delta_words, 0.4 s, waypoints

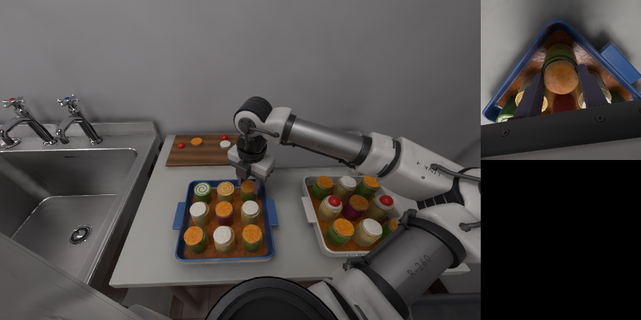R 25 432 331, -1 100 0, 83 0 -56, 43. Base. Head 22 45. Camera 509, 0 71 71, 100 0 0

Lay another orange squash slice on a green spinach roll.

R right 0 tipaway 0 open 18 B500500500
